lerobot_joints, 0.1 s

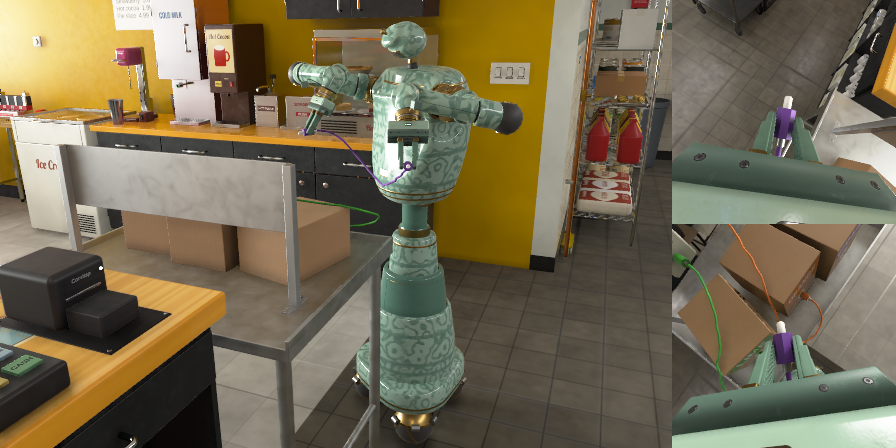R joints 106 21 -88 117 115 -118 -40, 426 -44 388, 52 -4 -86, -9 -100 -1, 25. L joints 69 86 -54 117 97 -122 -56, 410 544 384, 35 54 -77, 85 -53 1, 23. Torso joints 491. Base. Camera 1288 1829 750, -43 -84 -33, -89 46 -2
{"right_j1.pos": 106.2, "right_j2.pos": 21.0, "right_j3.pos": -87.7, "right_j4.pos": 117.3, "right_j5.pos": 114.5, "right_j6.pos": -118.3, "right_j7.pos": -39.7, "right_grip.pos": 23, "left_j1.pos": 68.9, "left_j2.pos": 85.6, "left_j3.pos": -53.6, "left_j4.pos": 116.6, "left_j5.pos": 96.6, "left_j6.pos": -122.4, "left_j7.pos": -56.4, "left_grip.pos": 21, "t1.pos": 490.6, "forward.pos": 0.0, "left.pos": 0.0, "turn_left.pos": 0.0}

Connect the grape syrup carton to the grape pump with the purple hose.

{"right_j1.pos": 106.0, "right_j2.pos": 21.2, "right_j3.pos": -87.6, "right_j4.pos": 117.4, "right_j5.pos": 114.5, "right_j6.pos": -118.3, "right_j7.pos": -39.9, "right_grip.pos": 1, "left_j1.pos": 69.0, "left_j2.pos": 85.4, "left_j3.pos": -53.6, "left_j4.pos": 116.6, "left_j5.pos": 96.7, "left_j6.pos": -122.7, "left_j7.pos": -56.2, "left_grip.pos": 0, "t1.pos": 490.6, "forward.pos": 19.7, "left.pos": -28.3, "turn_left.pos": 0.3}
